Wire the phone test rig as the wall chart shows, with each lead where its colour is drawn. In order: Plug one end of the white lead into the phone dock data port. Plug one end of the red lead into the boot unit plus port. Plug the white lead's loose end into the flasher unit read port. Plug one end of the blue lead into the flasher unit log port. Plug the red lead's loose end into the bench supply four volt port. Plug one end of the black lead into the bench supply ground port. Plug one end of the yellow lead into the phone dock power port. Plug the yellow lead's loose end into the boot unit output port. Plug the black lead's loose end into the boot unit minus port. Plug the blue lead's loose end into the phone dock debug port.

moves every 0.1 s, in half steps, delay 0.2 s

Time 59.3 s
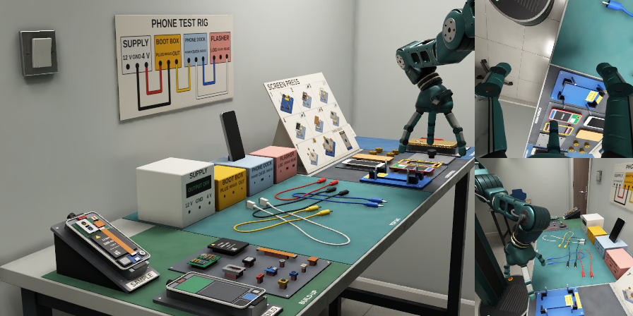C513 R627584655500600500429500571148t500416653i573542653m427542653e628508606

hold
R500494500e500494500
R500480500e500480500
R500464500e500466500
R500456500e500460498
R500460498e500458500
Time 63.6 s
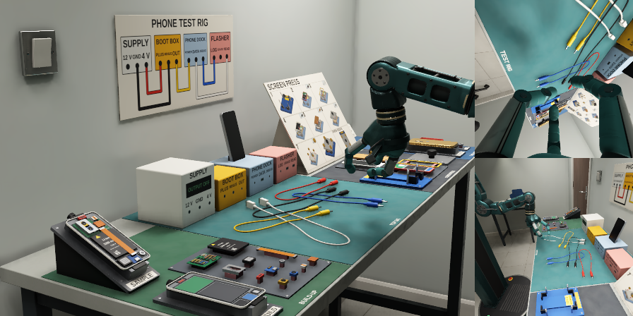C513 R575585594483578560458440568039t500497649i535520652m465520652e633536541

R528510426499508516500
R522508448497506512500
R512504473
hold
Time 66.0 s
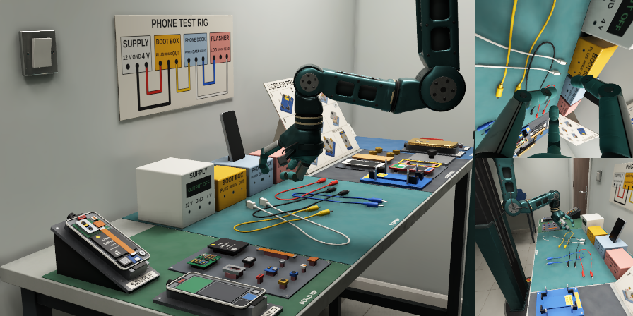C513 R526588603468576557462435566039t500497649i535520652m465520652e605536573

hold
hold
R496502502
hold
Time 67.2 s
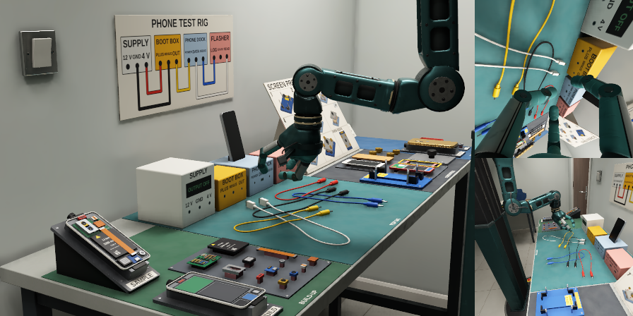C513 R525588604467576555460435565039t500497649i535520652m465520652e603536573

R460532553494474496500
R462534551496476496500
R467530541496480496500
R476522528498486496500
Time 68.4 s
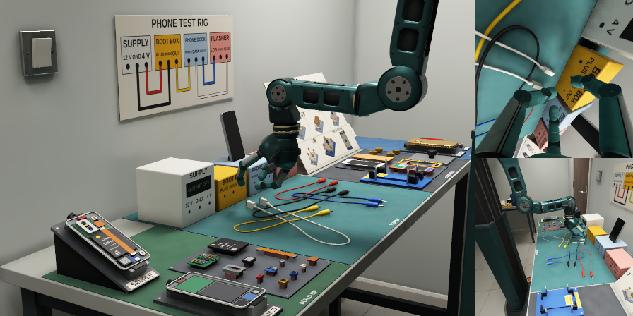C513 R512599620457581540441441556039t500497649i535520652m465520652e586536578

R498530498
R494520494500502500500
R489512491500506500500
R485506487500508500500
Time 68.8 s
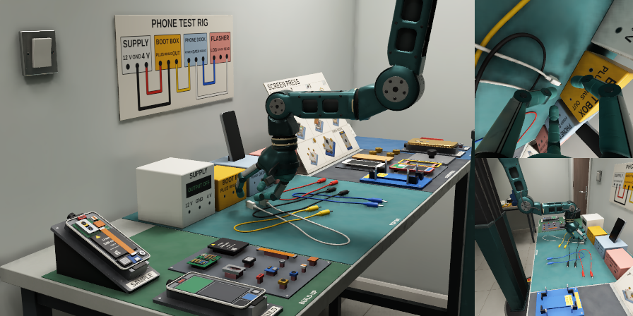C513 R512606619457581541441441556039t500497649i535520652m465520652e585536578

R481502485502508502500
R481500485502508502500
R483500485500508502500
R489500491
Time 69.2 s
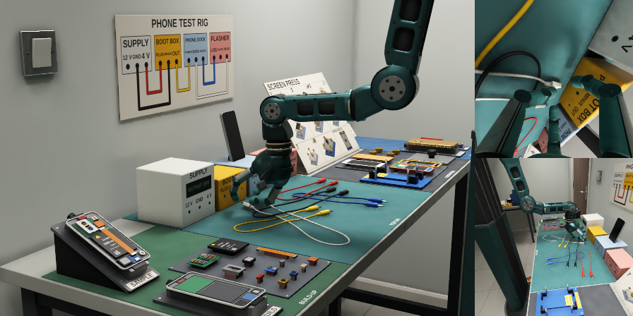C513 R508607617459580544445440558039t500497649i535520652m465520652e583536579

hold
R498498500500500500500
hold
hold
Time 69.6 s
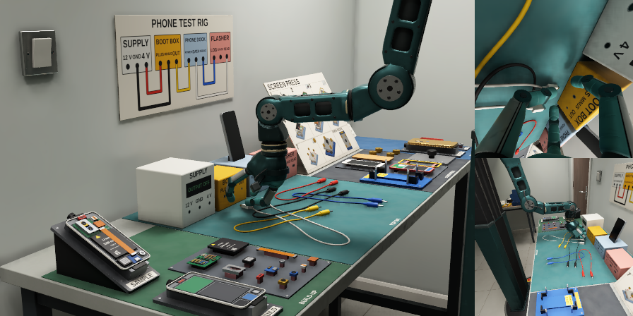C513 R506607615460580545447440560039t500497649i535520652m465520652e581536579

hold
R502504502502504502500
R504508502504506504500
R506512500504504504500
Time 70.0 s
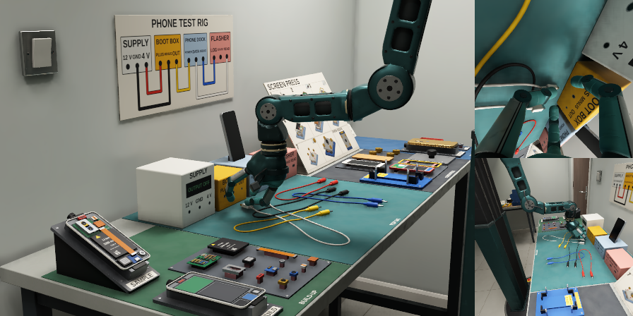C513 R506607615460580545447440560039t500497649i535520652m465520652e581536579

R504516498504502504500
R504518498504500504500
R504518498504500504500t500495503
R504516500t500489506
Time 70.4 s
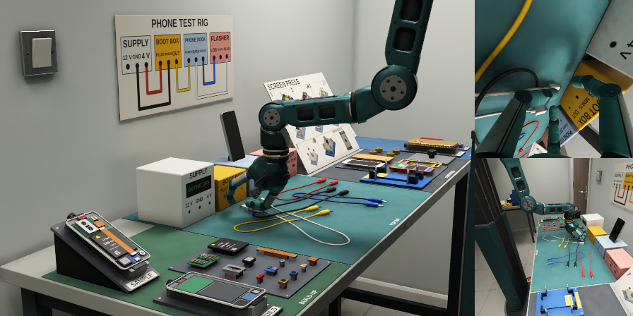C513 R507610615459577549451436559038t500501647i535520652m465520652e582536578

Rt500482510
R500508502500500498500t500474514
Rt500470514
Rt500498501
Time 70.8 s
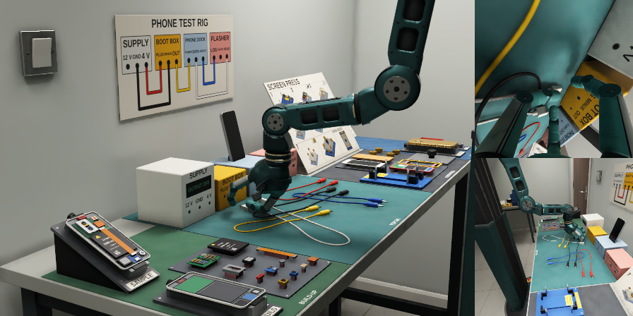C513 R507610615457575551452434558040t500503645i535520652m465520652e583536578

Rt500515486
hold
Rt500509491
hold
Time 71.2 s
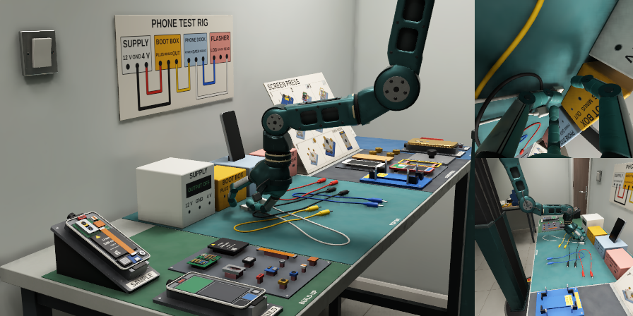C513 R508611615458576550452435558045t500511638i535520652m465520652e583536578

Rt500501499
R502500500
hold
hold
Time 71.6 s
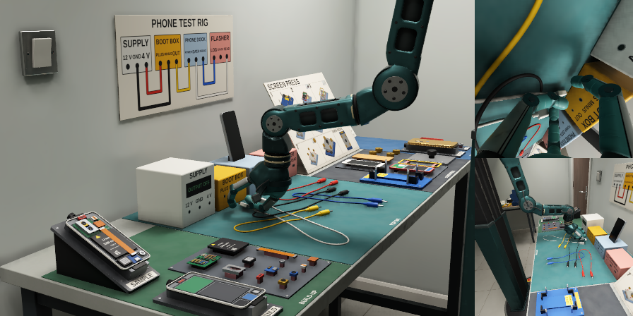C513 R507612615458576550452435558048t500516633i535520652m465520652e583536578

hold
hold
Rt500500499
Rt500494504
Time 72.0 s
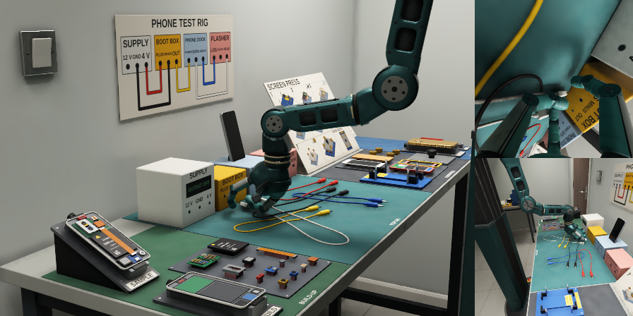C513 R507612615458576550452435558049t500517632i535520652m465520652e583536578

Rt500495503
Rt500497503
hold
Rt500499500
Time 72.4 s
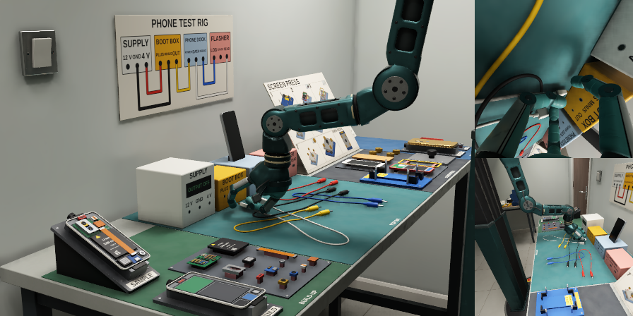C513 R507612615458576550452435558046t500513635i535520652m465520652e583536578

Rt500500498
Rt500500498
Rt500500498
hold
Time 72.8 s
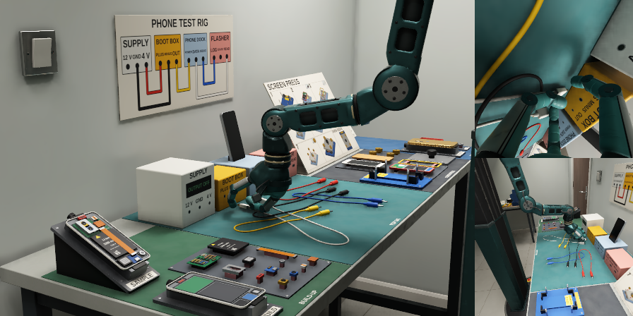C513 R507612615458576550452435558047t500514633i535520652m465520652e583536578

hold
hold
hold
Rt500499501
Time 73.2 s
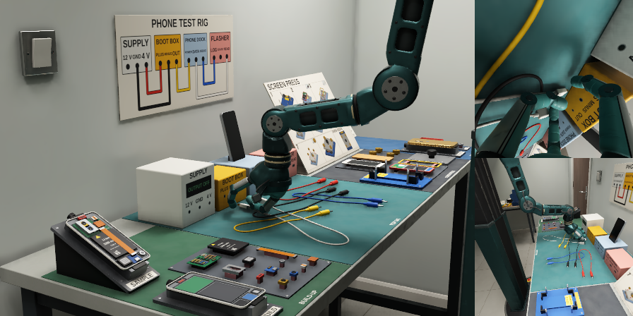C513 R507612615458576550452435558047t500514631i535520652m465520652e583536578

Ri486492501m514492501
Rt500499501i490494503m510494503
Rt500499502i490494503m510494503
Ri487493500m513493500
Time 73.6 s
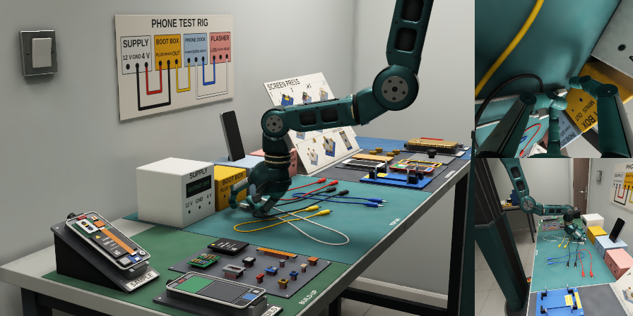C513 R507612615458576550452435558038t500514631i529517653m471517653e583536578

Rt500499502i485491498m515491498
Rt500499502i484491496m516491496
Rt500499502i483490494m517490494
Rt500500501i482490493m518490493
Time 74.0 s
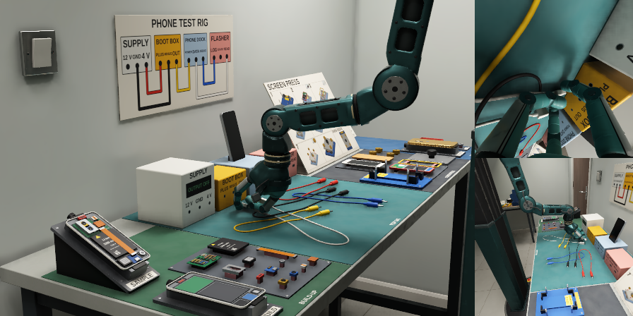C513 R507611615458575551452434558018t500513634i517510655m483510655e583536578

Rt500501498i482489491m519489491
Rt500501497
hold
hold
Rt500509489
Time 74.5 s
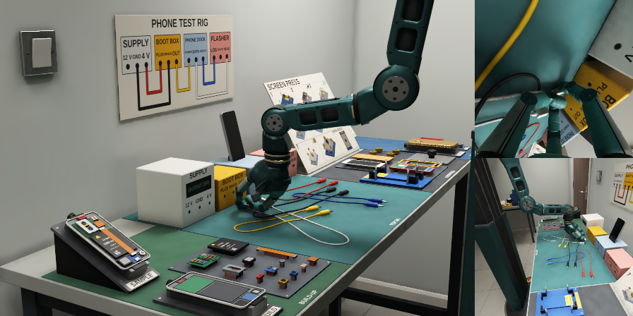C513 R507611615458575551452434558015t500514632i514508656m485508656e583536578

Rt500515482
Rt500513483
Rt500507487
Rt500502491
Rt500501494
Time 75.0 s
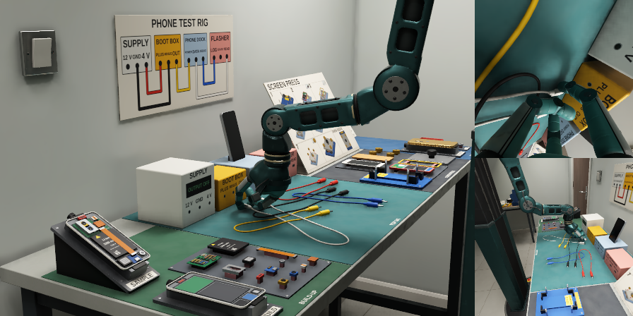C513 R507611615458575551452434558024t500527616i514508656m485508656e583536578

hold
hold
hold
Rt500490519i513507500m487507500
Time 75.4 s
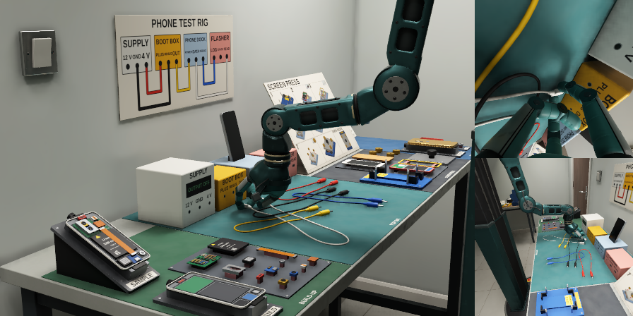C513 R507611615458575551452434558025t500530606i514508656m485508656e583536578

Rt500477533i511506499m489506499
Rt500479529i511506499m489506499
Rt500486517i514508500m487507500
Rt500493508i507504501m497502501
Rt500493507i499499501m502499501
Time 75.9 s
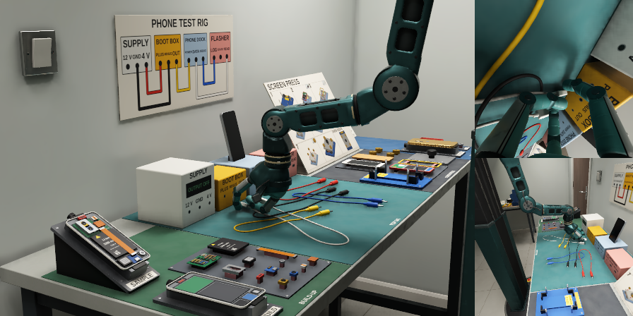C513 R507612615458576551452434558027t500511636i523514655m476514655e583536578

Rt500493504i494496501m505497501
Rt500492501m504498500
Rt500485504i496498500
Rt500484504
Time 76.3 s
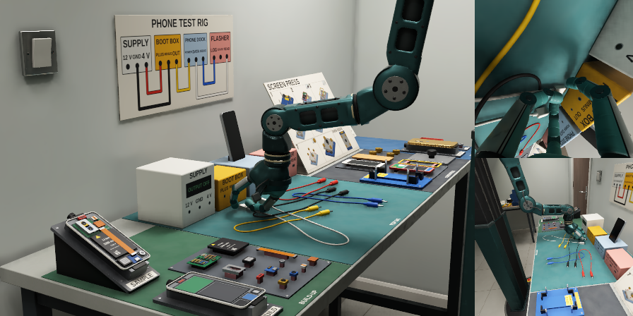C513 R507611615458575550452434558030t500508641i527516656m474515656e583536578

Rt500485504
Rt500487503
Rt500491501
Rt500500497
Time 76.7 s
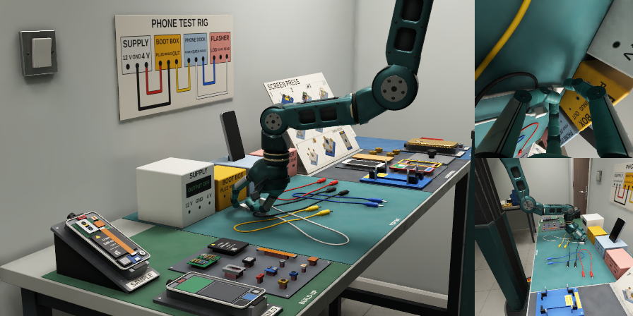C513 R506610616458575551452434558022t500503638i524514656m476514656e582536578

R508510493498498498500t500504500i501500499m500500499
R502508496494492494500t500504502i501501498m500500498
R496504498491488493500t500502504i501501498m499501498
R494500500496492494500t500500504i501501498m499501498
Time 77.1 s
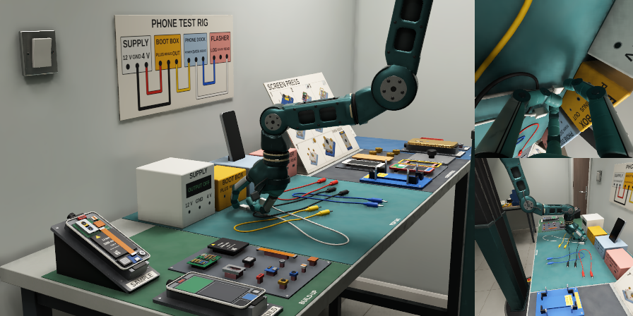C513 R507611616458576550451435558024t500506632i524514655m476514655e582536578

Rt500499504
hold
R498502500500500500500t500499503
Rt500498502
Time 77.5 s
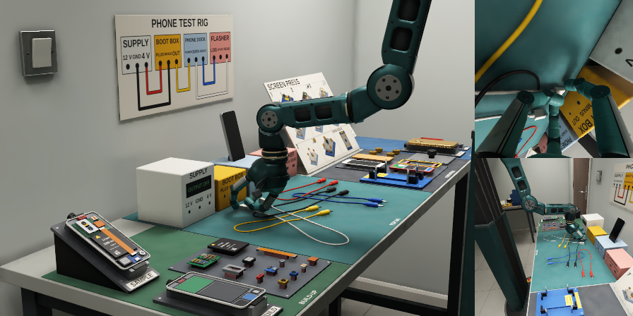C513 R506611615458579544446439558027t500508636i525514653m475514653e580535579

Rt500498502i487493500m513493500
Rt500498502i489494501m511494501
Ri488493500m512493500
Rt500498502i488493498m512493498
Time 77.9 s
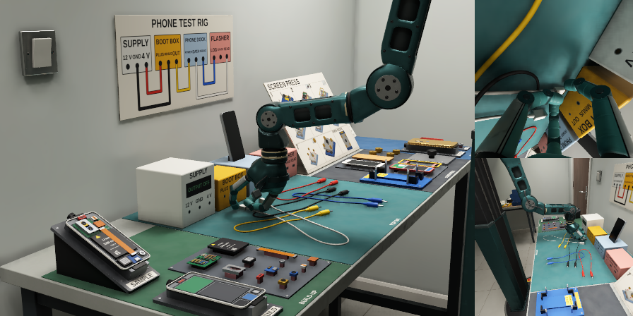C513 R506611615458579544446439558023t500508638i523513653m477513653e580535579

Rt500499501i486492497m513492497
Rt500500497i484491495m515492496
Ri484491494m516491495
Rt500501498m516491494
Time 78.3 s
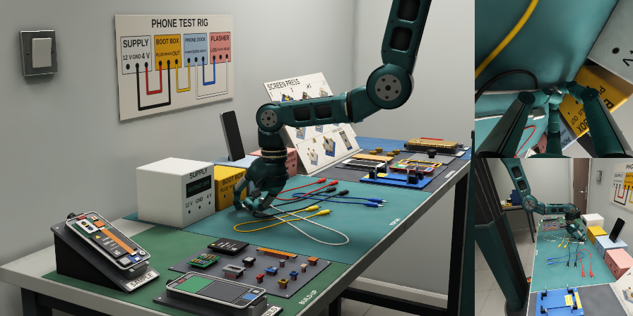C513 R506611615458579545446439558010t500507640i515509656m486508655e580535579

Rm515491493
Ri484491492
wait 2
Rt500512488
Rt500520480
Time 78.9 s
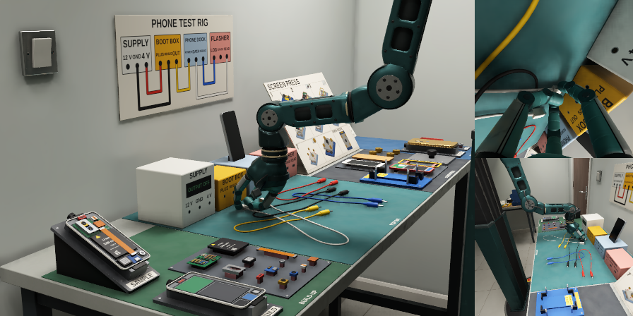C513 R506610615458579545446438558010t500508637i514508657m487508657e580535579

Rt500517481
Rt500510485
Rt500504489
Rt500501491
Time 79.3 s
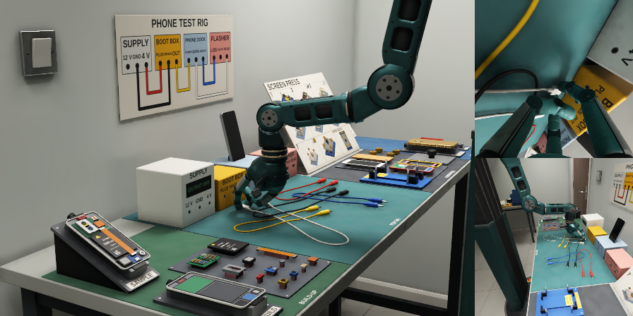C513 R506610615458579545446438557023t500527617i514508657m487508657e580535579

hold
Rt500500498
hold
hold
R502496500
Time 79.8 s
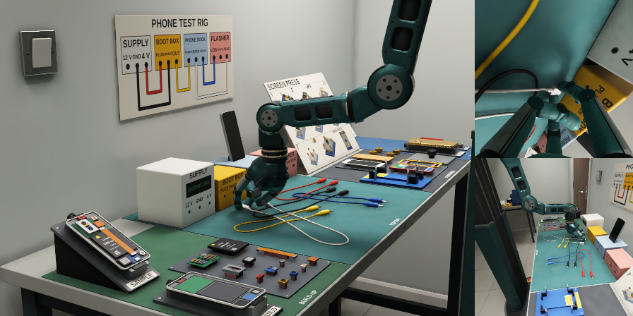C513 R506610615458579545446438557024t500530606i514508657m487508657e580535579

R504482500
R504472500
R506472498i490495495m510494495
R504482498i493496497m506496497
hold
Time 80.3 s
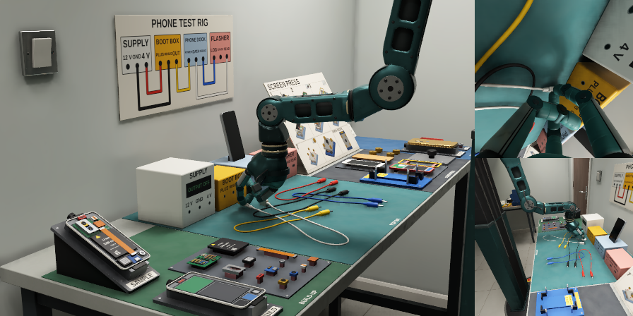C513 R506607615458579545446439558009t500530606i504502652m496502652e582536578

hold
Rt500500499
Rt500496507i507504499m494504499
Rt500484526i511506500m489506500
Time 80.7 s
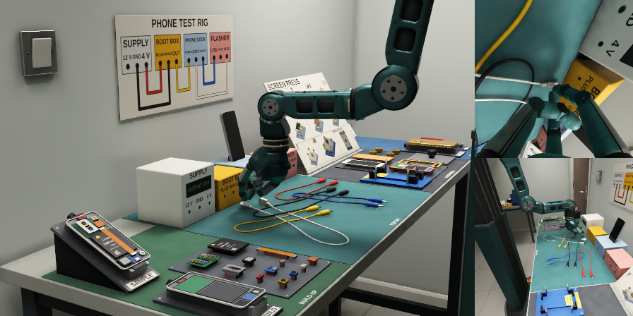C513 R507605615458579544446439558012t500529606i506503654m494503654e582536578

Rt500479531i511506500m489506500
Rt500483522i511506499m489506499
Rt500490511i509505499m490506499
Rt500495506
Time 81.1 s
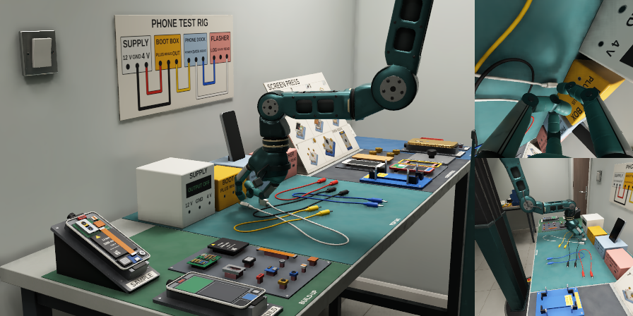C513 R507605615459579544446439558016t500516630i514508653m486508654e582536578

Rt500498502m496502500
Rt500501498i502501500
Rt500502497
hold
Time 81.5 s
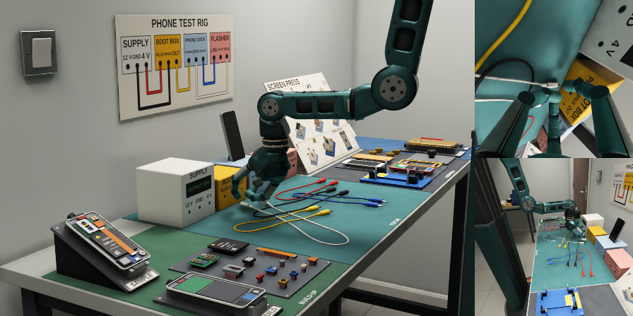C513 R507605615459579544446439558023t500506640i523513652m477514652e582536578

Rt500501499
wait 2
R498512504504498504500
R494524506506498506500
R494528506506498506500t500499500
R494522502504500506500t500499501
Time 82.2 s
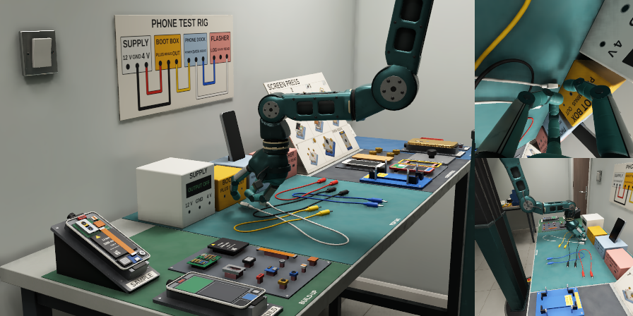C513 R506606615457578546446437556025t500508638i524514652m477514652e583536578

R496520498
R496516498500502500500t500500499
R496510500t500499496
Rt500496498
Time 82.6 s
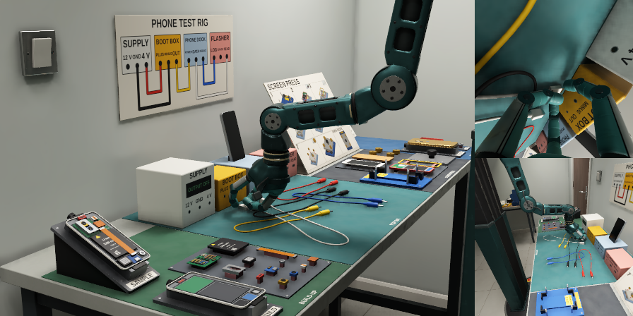C513 R505611616455575548448434555025t500509638i524514652m477514652e582536578

Rt500494499
Rt500494501
hold
Rt500496501
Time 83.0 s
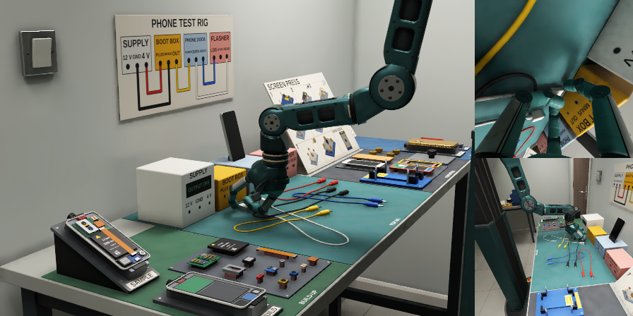C513 R505611616455576548448435555025t500509631i524514652m477514652e581536578

Rt500497500
Rt500498502i494496500m506496500
Rt500499504i490494501m511494501
Rt500500506i489494501m511494501
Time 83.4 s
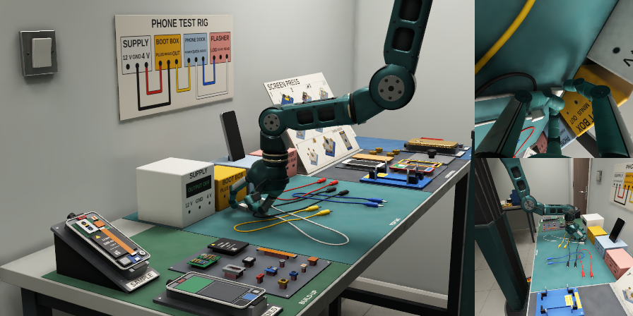C513 R505611616455576548448435555025t500508628i523514652m477513652e581536578

Rt500499506i490494499m510494499
Rt500498506i488493498m511493497
Rt500497505i485491496m516491495
Rt500497503i484491494m516491494
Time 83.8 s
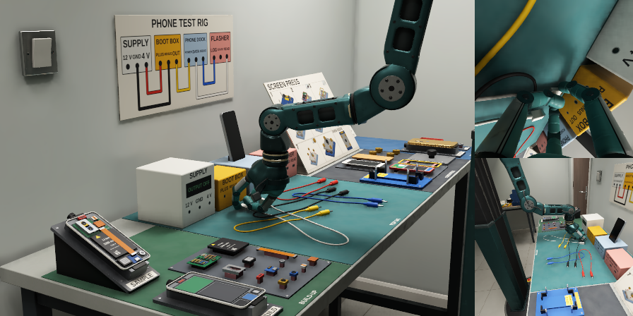C513 R505611616455576548448434555013t500509633i515509654m485509655e581536578

Rt500497500m516491493
Rt500497497
Rm516491492
hold
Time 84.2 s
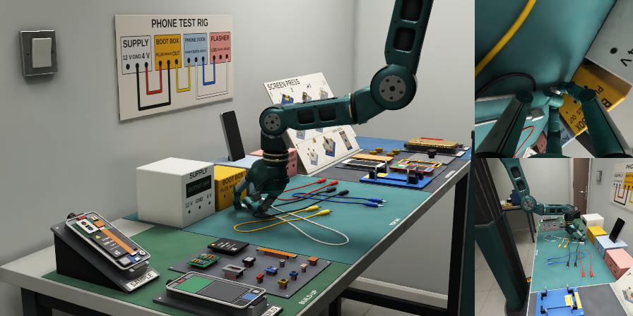C513 R505611616455575548449434555010t500508634i514508656m485508656e581536578

hold
hold
R502494500
R504482500
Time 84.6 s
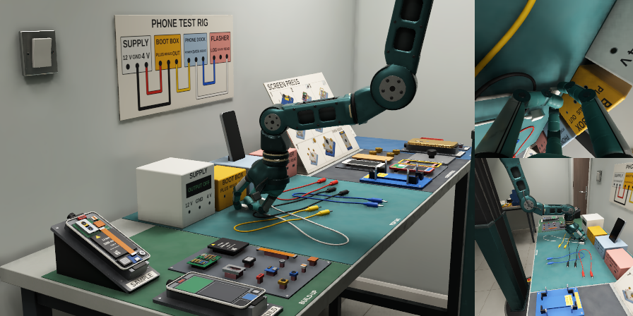C513 R505611616455575548449434555009t500507631i514508656m485508656e581536578

R502472500
R504470498
R504480498
hold
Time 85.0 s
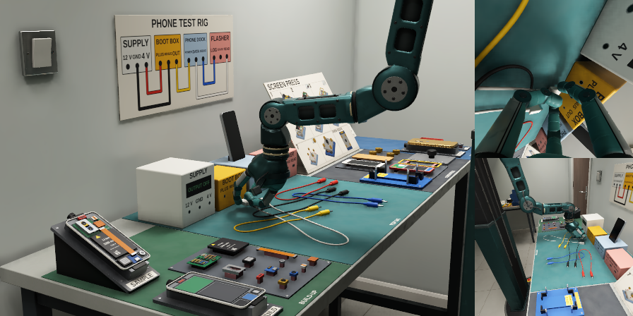C513 R505607616455576548448435555009t500505632i514508656m486508656e583536578

hold
R498500500
Rt500509497
Rt500519482
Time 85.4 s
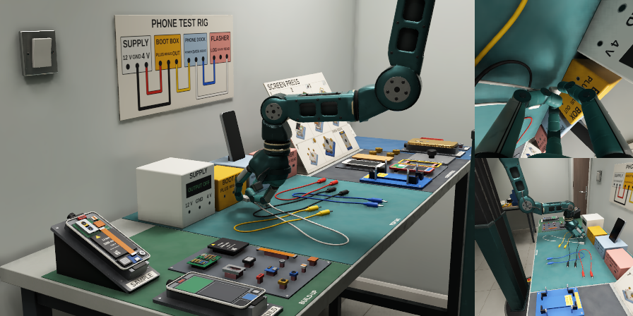C513 R506605615455576548448435555009t500505632i514508656m486508656e584536577

Rt500521476
Rt500514481
Rt500506489
hold
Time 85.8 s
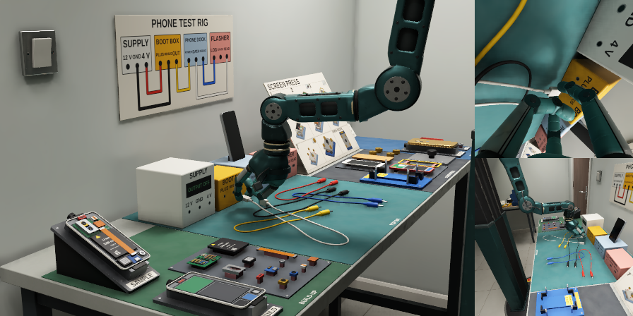C513 R506605615455576548448435555022t500526613i514508656m486508656e584536577

Rt500501499
hold
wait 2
R516490503496500496500
R533482510491496493500
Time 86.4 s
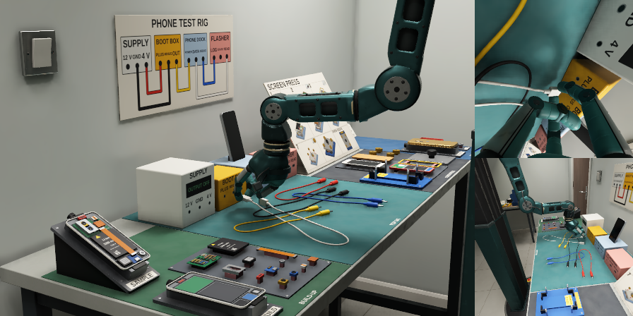C513 R506605615455576548448435555025t500530607i514508656m486508656e584536577

R544480525491492491500
R547484543493490492500
R547490563496488494500
R546496573498486494500
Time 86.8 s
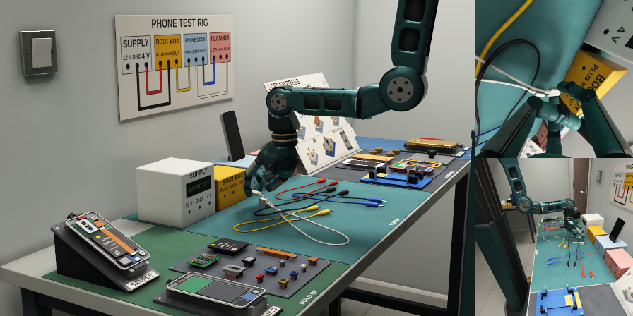C513 R513602619457580542443440556025t500530607i514508656m486508656e587536577

R544500579500484496500
R542502579500484496500
R532504574500486496500
R517510565500490498500
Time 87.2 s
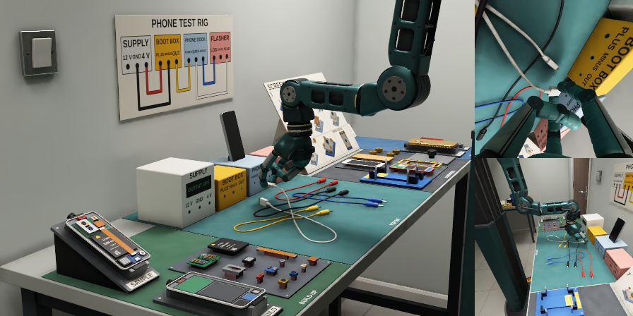C513 R523601634455582535435443551025t500530607i514508656m486508656e587536579

R496518546500494498500
R482520525
R485512509
hold
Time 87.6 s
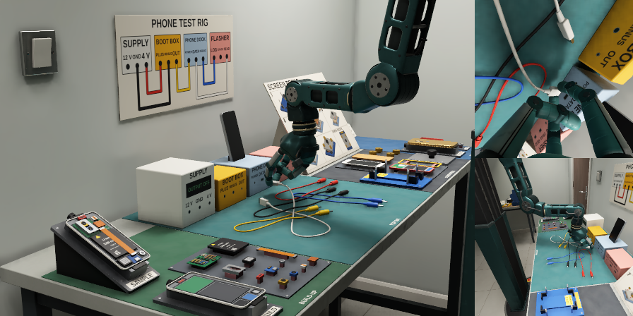C513 R525604646454583531431445547025t500530607i514508656m486508656e583535586

hold
hold
R500500500
hold
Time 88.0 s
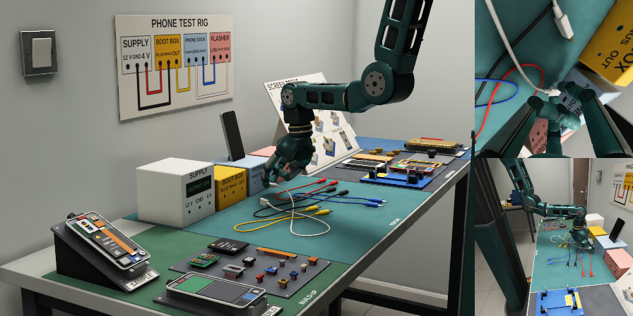C513 R523605646455583532431445547025t500530607i514508656m486508656e581535588

hold
hold
R503496512
R504494522498498498500
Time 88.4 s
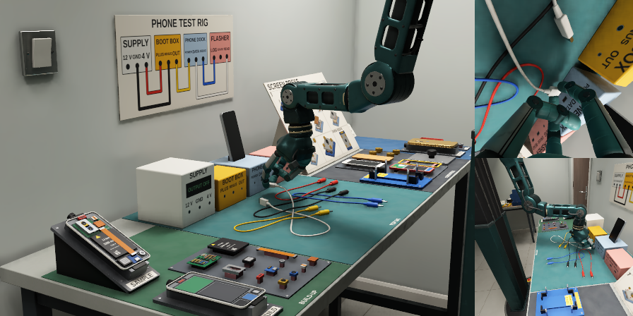C513 R523605647455583532431445547025t500530607i514508656m486508656e581535588

R502492526
R498494522498498498500
R495498516
R491500509
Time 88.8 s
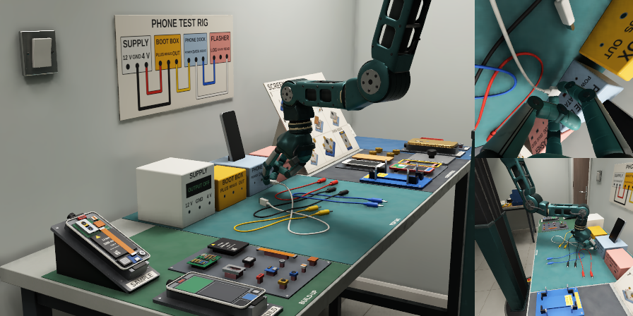C513 R524603651455584530430446547025t500530607i514508656m486508656e579534591

R488498507
R488498505
R492500505
hold
